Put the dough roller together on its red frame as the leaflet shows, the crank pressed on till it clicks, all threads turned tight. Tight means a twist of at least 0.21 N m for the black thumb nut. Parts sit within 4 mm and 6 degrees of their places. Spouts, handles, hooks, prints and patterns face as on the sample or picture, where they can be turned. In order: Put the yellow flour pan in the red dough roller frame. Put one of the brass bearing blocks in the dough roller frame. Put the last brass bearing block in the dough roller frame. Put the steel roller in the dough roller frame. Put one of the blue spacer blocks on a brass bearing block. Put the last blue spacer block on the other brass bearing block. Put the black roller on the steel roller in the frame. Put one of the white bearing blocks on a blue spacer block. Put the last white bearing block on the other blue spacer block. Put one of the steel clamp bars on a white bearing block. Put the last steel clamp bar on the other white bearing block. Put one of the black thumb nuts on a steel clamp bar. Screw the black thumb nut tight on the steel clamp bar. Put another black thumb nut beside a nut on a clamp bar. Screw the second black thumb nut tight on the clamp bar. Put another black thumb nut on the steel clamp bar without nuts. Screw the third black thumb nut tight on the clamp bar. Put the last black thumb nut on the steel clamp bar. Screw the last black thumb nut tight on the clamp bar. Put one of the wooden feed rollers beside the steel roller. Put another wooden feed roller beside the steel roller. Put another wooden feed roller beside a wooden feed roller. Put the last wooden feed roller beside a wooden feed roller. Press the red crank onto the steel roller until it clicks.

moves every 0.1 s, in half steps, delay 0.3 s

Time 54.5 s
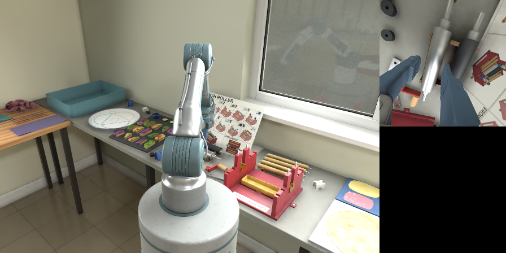C526 R517698603500600500565500576048e508564536

R500522497
R500514497
R500506497503500500478
R497502497
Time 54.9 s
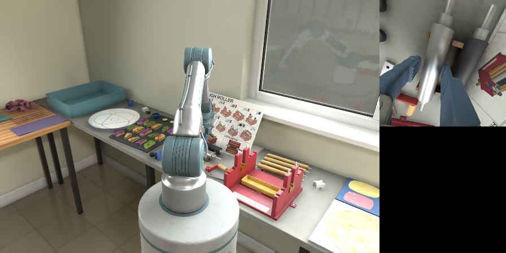C526 R517705603500600500565500576048e508569539

R498498494
hold
hold
hold
